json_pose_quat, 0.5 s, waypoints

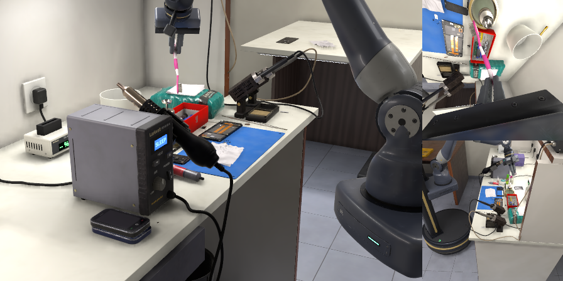R 381 -575 1002, -7 -54 -84, 98 -18 3, 7. Camera 761 891 1314, -29 -89 -35, -95 31 0
{"arm": {"position": [0.381, -0.575, 1.002], "rotation": [0.194, 0.740, 0.609, -0.210], "gripper": 0.007}}

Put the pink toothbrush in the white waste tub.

{"arm": {"position": [0.522, -0.688, 0.998], "rotation": [0.373, 0.517, 0.722, -0.267], "gripper": 0.000}}
